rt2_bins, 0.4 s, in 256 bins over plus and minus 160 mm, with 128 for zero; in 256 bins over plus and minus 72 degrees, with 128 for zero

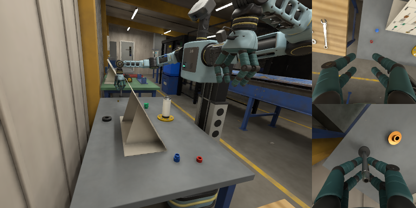R 549 -438 111, 1 0 -100, -74 67 -1, 7, tips 19 -10 131, 19 13 131, -19 5 130, -19 -6 130. L 220 498 351, 0 0 -100, 20 -98 0, 36, tips 19 26 131, 19 -26 131, -19 -26 131, -19 26 131. Base. Camera 549 858 401, -25 -92 -31, -97 24 6

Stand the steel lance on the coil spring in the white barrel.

0 83 191 161 127 128 156 255 128 128 128 128 128 128 128 128 128 128 128 128 128 128 128 128 128 128 174 128 128 128 128 128 128 128 128 128 128 128 128 128 128 128
